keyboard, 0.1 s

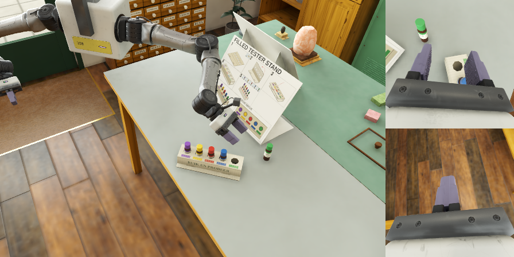R -788 922 1057, 42 48 -77, -88 0 -48, 0. L 177 841 786, 72 50 -47, -55 0 -84, 58. Base. Camera 986, 1 72 70, 100 -1 0

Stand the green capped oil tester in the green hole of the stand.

L> d23 f2 e2 x2
